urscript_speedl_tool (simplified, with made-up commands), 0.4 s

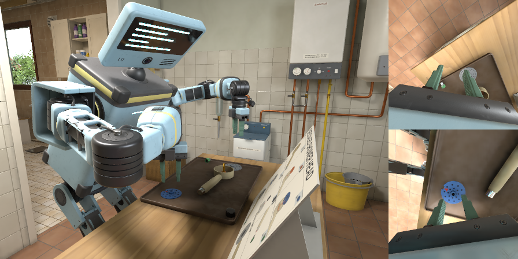R -80 331 758, 0 100 1, 100 0 10, 38. L 207 255 1110, 1 100 0, 34 0 -94, 46. Base. Camera 1197, 0 21 98, 100 0 0

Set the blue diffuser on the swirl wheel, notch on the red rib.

right: speedl(in_tool([-0.004, 0.001, 0.092, 0.00, -0.02, 0.00]), a=5)
right: rq_move(182)
left: speedl(in_tool([0.000, 0.000, 0.000, 0.00, 0.00, 0.00]), a=5)
left: rq_move(147)
set_base([0.000, 0.000, 0.000])
